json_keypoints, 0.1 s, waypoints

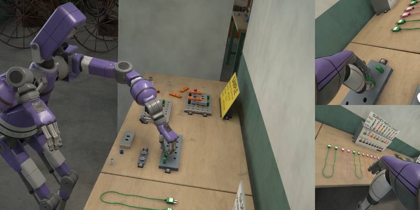R 375 -406 318, 0 0 -100, 92 -38 0, 96, tips 15 -12 123, 21 106 124, 4 106 125, -13 107 122. L 694 22 53, 0 0 -100, -94 35 0, 7, tips 15 -36 124, 24 -60 125, 6 -57 126, -10 -40 63. Base. Camera 963 -1136 954, -24 84 -48, 95 31 7
{"right": {"points": [375.0, -406.8, 438.2, 321.6, -384.1, 318.2, 428.8, -428.5, 318.2], "thumb": [15.0, -12.1, 123.1], "index": [21.1, 105.7, 124.2], "middle": [4.0, 106.3, 125.3], "ring": [-12.5, 106.7, 121.6]}, "left": {"points": [694.3, 22.4, 173.4, 681.5, 26.7, 53.3, 707.2, 17.2, 53.4], "thumb": [15.4, -36.0, 124.4], "index": [23.8, -59.8, 125.2], "middle": [5.9, -56.8, 125.6], "ring": [-9.8, -40.2, 62.7]}, "base": [0.0, 0.0, 0.000]}

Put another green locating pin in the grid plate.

{"right": {"points": [375.1, -406.1, 439.0, 321.8, -383.5, 319.0, 429.0, -427.8, 319.0], "thumb": [14.9, -12.0, 123.1]}, "left": {"points": [693.5, 25.3, 187.8, 683.4, 28.7, 67.9, 702.2, 22.0, 67.8], "thumb": [15.9, -48.6, 120.5], "index": [22.7, -52.7, 123.1], "middle": [5.7, -49.9, 122.5], "ring": [-9.8, -40.2, 60.3]}, "base": [0.2, 0.0, 0.000]}
